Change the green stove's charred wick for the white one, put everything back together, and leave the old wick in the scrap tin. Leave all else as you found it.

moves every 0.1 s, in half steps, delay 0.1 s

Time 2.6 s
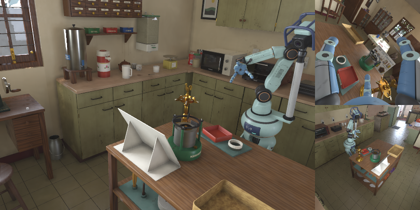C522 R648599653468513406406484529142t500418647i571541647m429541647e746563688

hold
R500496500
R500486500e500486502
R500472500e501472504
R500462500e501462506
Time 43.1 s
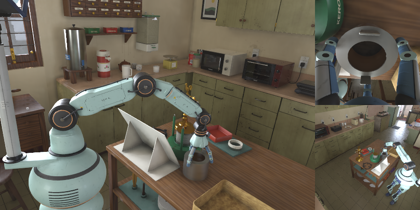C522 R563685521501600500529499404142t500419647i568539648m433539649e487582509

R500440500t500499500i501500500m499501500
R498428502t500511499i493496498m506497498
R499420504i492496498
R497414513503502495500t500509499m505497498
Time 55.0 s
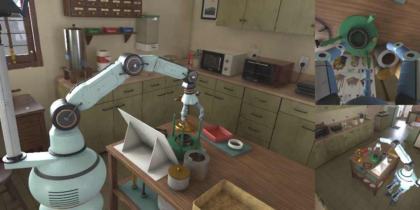C522 R554645568511599503529499404103t500440647i551530647m449529647e471566529

R492598520498500511500
R499602504
R500594500
R500572500500498500500
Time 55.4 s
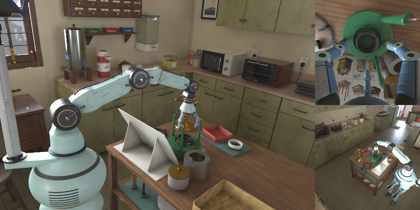C522 R552665575500600500529500404103t500440647i551530647m449529647e477583535

R500546500
R500524500
hold
hold
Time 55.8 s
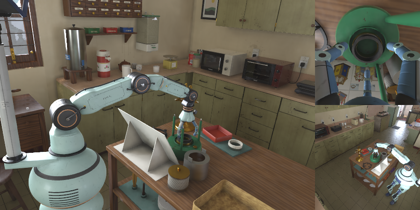C522 R552677575500600500529500404103t500440647i551530647m449529647e479588536

hold
hold
R502510500
R502522498
R502530498
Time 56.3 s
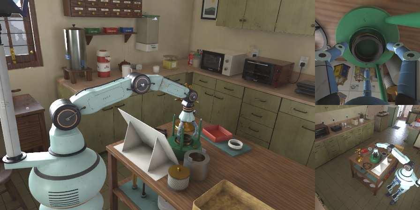C522 R552677575500600500529500404103t500440647i551530647m449529647e479589536

R500532500
R500530500
R500522500
R500514500
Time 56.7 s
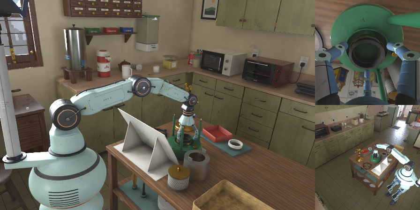C522 R552684575500600500529500404103t500440647i551530647m449529647e480593536

R500504500
hold
Rt500508500i496498500m504498500
hold
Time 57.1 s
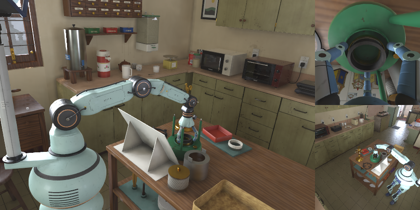C522 R552685575500600500529500404103t500440647i551530647m449529647e480594536

Rt500506500i496498500m504498500
Rt500501500i496497500m504498500
Ri496497500m504498500
Ri496498500m504498500
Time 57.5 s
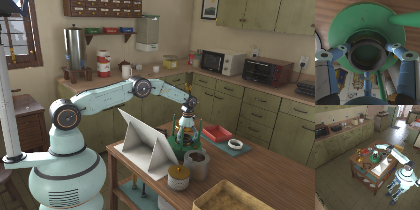C522 R552685575500600500529500404091t500447647i547527647m453527647e480594536

Rt500503500m501500500
Rt500499500i499500500m501499500
Rt500512499i483490498m517490498
Rt500525495i468481490m533481491
Rt500532492i461478485m540478486
Rt500526495i468482490m533481490
Rt500520497i475485494m526485494
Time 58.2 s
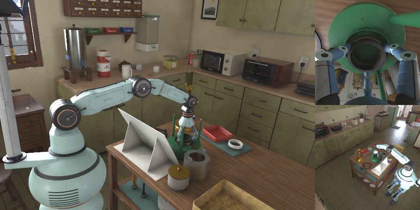C522 R552685575500600500529500404084t500449646i542525646m457525646e480594536

Rt500514499i482489497m519489497
Rt500510499i486492498m515491498
R500498500t500507500i490494499m511494499
R500484500m510494499
R500466500t500509499i488493498m512493498
R500450500t500513499i484492498m516491498
R500440500t500514498i482490497m518490497
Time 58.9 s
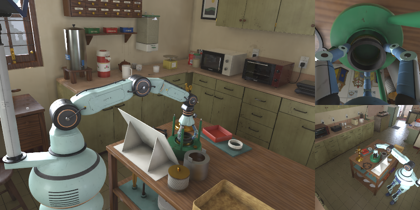C522 R552682575500600500529500404086t500448647i543524647m456525647e480591536

R500422500
R498406498i484491497m517490497
R492396492501500496500t500511499i485491498m515491498
R486396483504500491500t500510499i486492498m514491498
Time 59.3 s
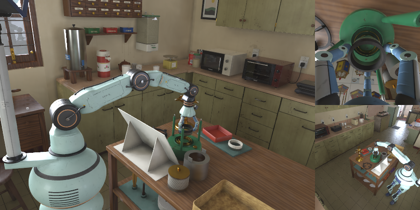C522 R552665575501600500529500404085t500448646i543524647m456525646e477583535

R480396474505498487500i487493498m513492498
R474402465506496482500t500509499
R468408458507494478500
R463410453509494475500t500510499
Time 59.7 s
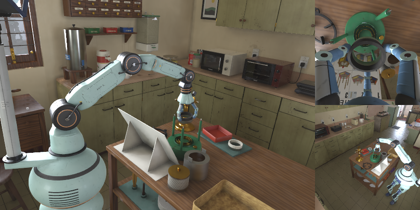C522 R548643569511599504531500405086t500448646i543524647m456525646e466559529

R460410452509494475500
R460412450509494475500
R460414450508496473500
R460412450508496473500
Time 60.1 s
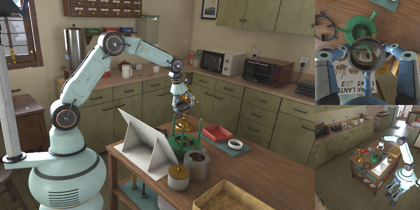C522 R540624559530595512535500406086t500448646i543524647m456525646e447537518

R460416450508494473500
R462416449508494473500
R463420453509494475500
R465424457507496478500
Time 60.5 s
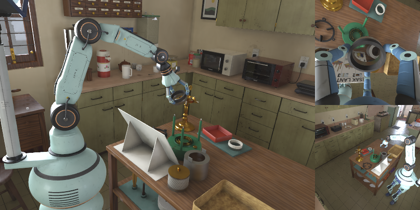C522 R532605549548585519539499408086t500448646i543524647m456525646e425525506

R476444468507496484500
R485464479504498489500
R493482489
hold
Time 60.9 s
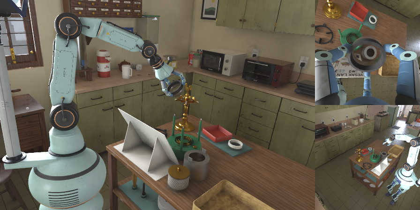C522 R526592541559577525541498409086t500448646i543524647m456525646e410521500

hold
hold
B501501501
Ri487492498m513492498 B506504508
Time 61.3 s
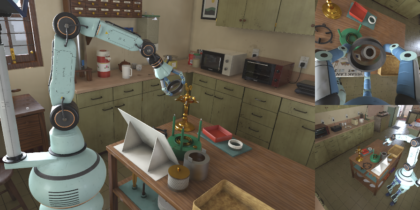C522 R526591541559577524541497409086t500448646i543524647m456525646e409521499

B515509521
R497500505 B525516535
B534523549
B542529560
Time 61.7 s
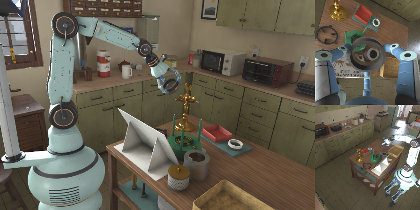C522 R519591552557577528546498411086t500448646i543524647m456525646e404521505

B547533567
B550536571
B550536572
B548534570
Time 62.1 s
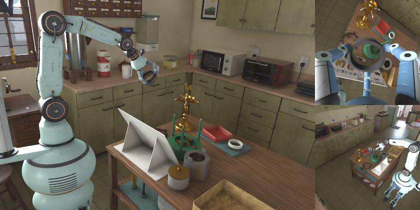C522 R486591590551577538563497422086t500448646i543524647m456525646e383521521

B543530563
B537526554
B529521543
B521515531
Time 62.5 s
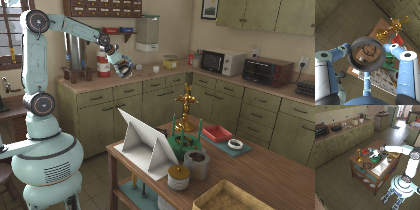C522 R446591620543577547576497436086t500448646i543524647m456525646e359521532

B511507516
B504501503
R508502498502498502500 B503497495
R504500499 B508495491
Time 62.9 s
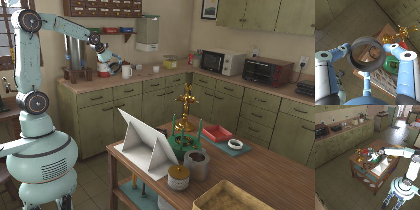C522 R433591628540577550580497440086t500448646i543524647m456525646e352521535

R497498503500500500500 B513494487
B518492483
B522490480
B526487475
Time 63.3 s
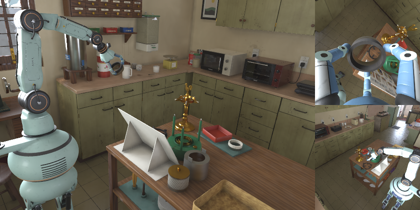C522 R436591630541577549578498438086t500448646i543524647m456525646e351521540

B529485471
B532483468
B536481465
B539479461
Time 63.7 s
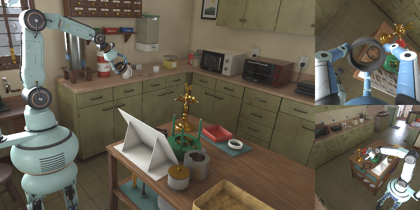C522 R442591635545577545573498431086t500448646i543524647m456525646e349521553

B542478458
B545476455
B549474451
B552472448
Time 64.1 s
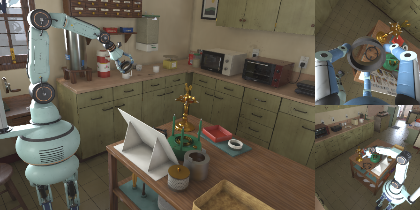C522 R451591643551577539563498423086t500448646i543524647m456525646e349521573

B554470445
Ri487492498m513491498 B556469444
B558468442
B560467439
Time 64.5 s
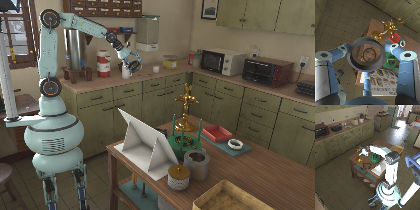C522 R464591651556577531550498413086t500448646i543524647m456525646e352521598

B561467438
B563465436
B563465437
B564464435
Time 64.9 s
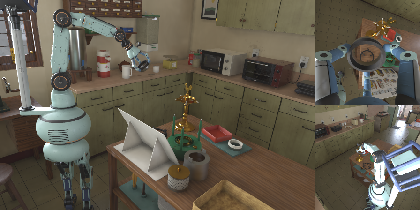C522 R480591657561577519533498406086t500448646i543524647m456524646e361521627

B565463433
B565463434
B565464435
B565464434
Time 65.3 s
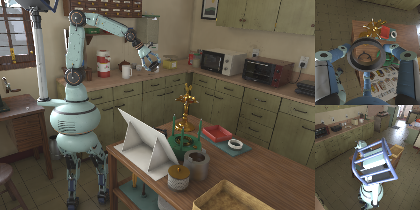C522 R499591660564577507513498401086t500448646i543524647m456524646e376521654

B566463433
B565464434
B563465437
B562466438
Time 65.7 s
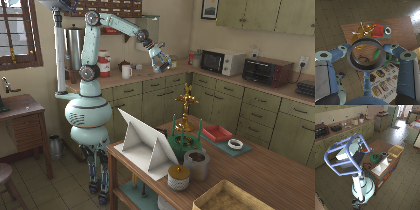C522 R518591660564577494493498400086t500448646i543524647m456524646e396521678

B560466439
B559467440
B557469443
B556470444
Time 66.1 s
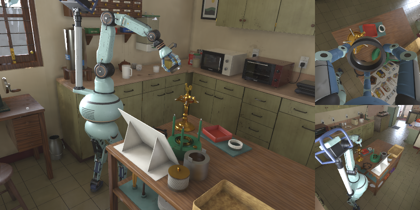C522 R535591656562577482475498403086t500448646i543524647m456524646e418521697

B553471446
Rt500512499i487491498 B550473449
B547475453
B545476455
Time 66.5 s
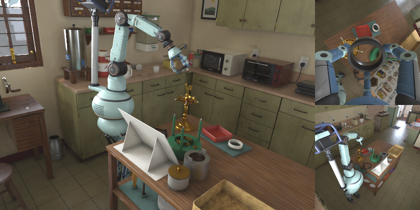C522 R549591650558577473460498409086t500448646i543524647m456524646e441521709

B541478459
R500500498 B537480463
B534482467
B530485470
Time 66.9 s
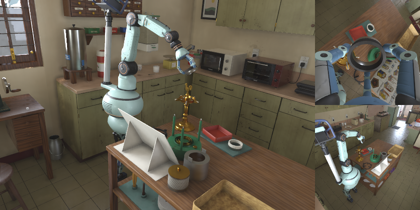C522 R560591643554577465448498415086t500448646i543524647m456524646e460521716

B527487473
B524488476
B519490481
B515492485
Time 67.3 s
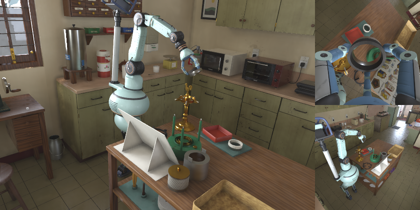C522 R566591639551577461441498419086t500448646i543524647m456524646e472521719

B511495489
B507497493
hold
B504501497
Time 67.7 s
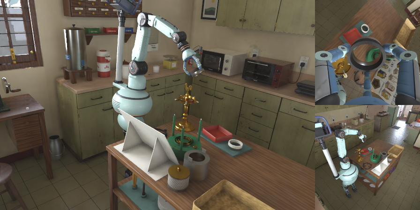C522 R568591636549577459438498421086t500448646i543524647m456524646e478521721

B509503491
B516506483
B523509476
B530511470
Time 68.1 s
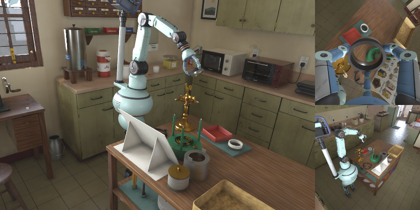C522 R568591636548577458436498423086t500448646i543524647m456524646e479521723

B536512464
B542514459
B548516452
B551517448
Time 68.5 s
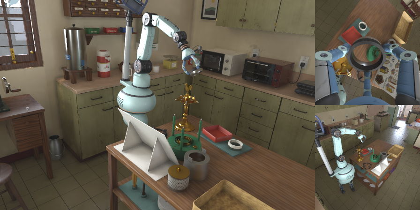C522 R566591639544577453429498430086t500448646i543524647m456524646e488521736

B555518445
B559519440
B563520436
B565520435
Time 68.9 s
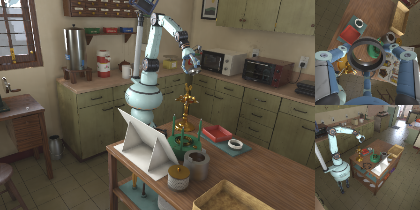C522 R565591645535577447418498443086t500448646i543524647m456524646e504521753

B568521433
B568521432
B568521431
B568521431
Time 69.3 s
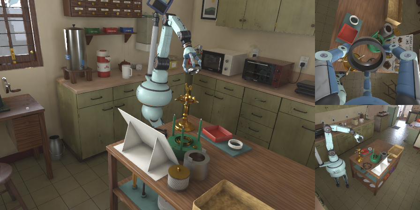C522 R565591652524577440408498461086t500448646i543524647m456524646e527521769

B566521433
B566521433
B564521436
B562520438
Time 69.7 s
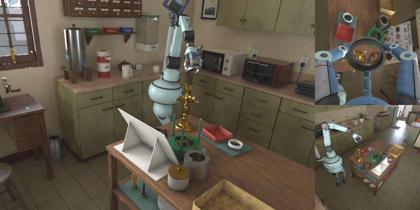C522 R566591658511577437402498481086t500448646i543524647m456524646e552521781

B558519442
B553517447
B547516452
B543515455
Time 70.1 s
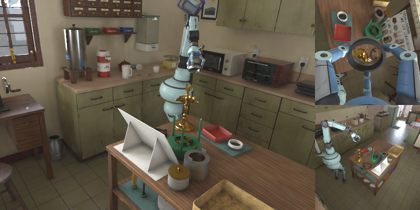C522 R569591664499577436400498498086t500448646i543524647m456524646e576521787

B538513461
B532511467
B526509474
B519507481
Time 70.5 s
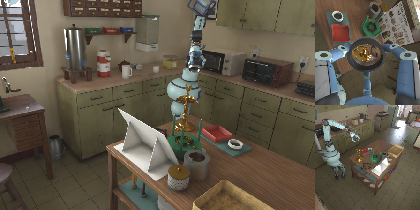C522 R570591667492577436401498510086t500448646i543524647m456524646e592521789

B512505487
B505502494
hold
hold
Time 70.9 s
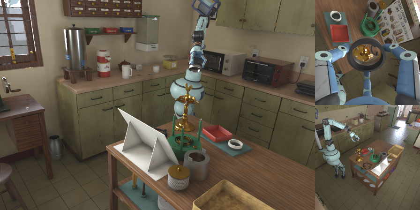C522 R570591668489577437401498515086t500448646i543524647m456524646e598521789

hold
hold
hold
B504498500
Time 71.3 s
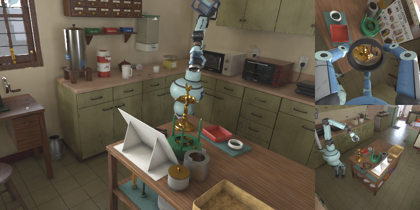C522 R570591668489577437401498514086t500448646i543524647m456524646e598521789

B513495499
B524490498
B534486497
B543482496
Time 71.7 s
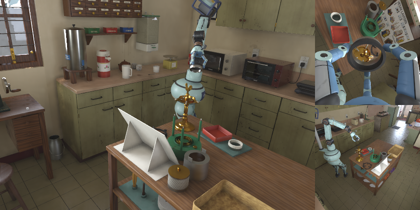C522 R573591665489577437401498515086t500448646i543524647m456524646e602521785

B550479496
B556477495
B560476495
B561475495
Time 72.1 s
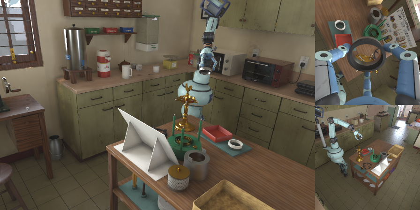C522 R588591649488577437401498516086t500448646i543524647m456524646e618521769

B559475495
B558475495
B553478495
B548481496
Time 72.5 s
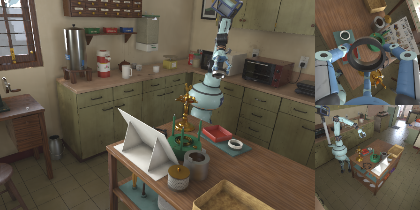C522 R607591630487577437402498517086t500448646i543524647m456524646e638521750

B539484497
B529488498
B519492498
B509496499
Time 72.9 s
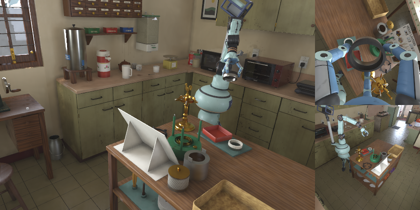C522 R620591616486577438402497518086t500448646i543524647m456524646e652521736

hold
hold
hold
hold
